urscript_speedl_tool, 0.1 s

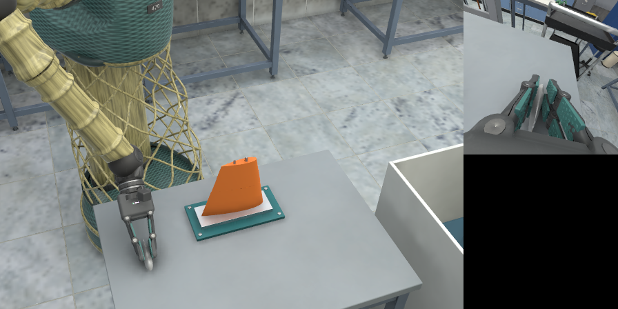R -201 1070 821, 26 57 -78, -95 0 -32, 17. Camera 1104, 0 68 74, 100 0 0

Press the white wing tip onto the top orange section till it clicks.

speedl(in_tool([0.109, -0.008, -0.073, 0.06, -0.01, -0.04]), a=5)
rq_move(255)
